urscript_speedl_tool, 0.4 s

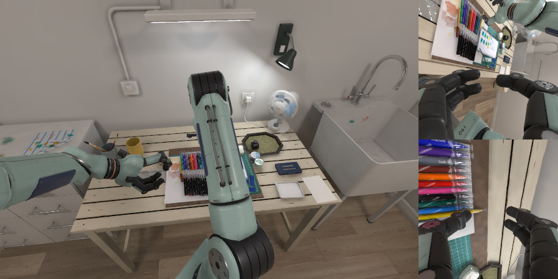R -35 777 822, -3 88 47, -5 -47 88, 72, tips 0 -47 177, 15 47 178, -15 47 178. L -161 554 428, 64 64 42, 57 -76 30, 27, tips 0 26 158, 15 -24 160, -15 -24 160. Camera 838, 0 67 74, 100 0 0

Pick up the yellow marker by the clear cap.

speedl(in_tool([0.000, 0.036, 0.005, 0.00, 0.00, 0.00]), a=5) # right
rq_move(132) # right
set_thumb([0.000, 0.000, 0.000]) # right
set_index([0.000, 0.000, 0.000]) # right
set_middle([0.000, 0.000, 0.000]) # right
speedl(in_tool([0.000, 0.000, 0.000, 0.00, 0.00, 0.00]), a=5) # left
rq_move(209) # left
set_thumb([0.000, 0.000, 0.000]) # left
set_index([0.000, 0.000, 0.000]) # left
set_middle([0.000, 0.000, 0.000]) # left
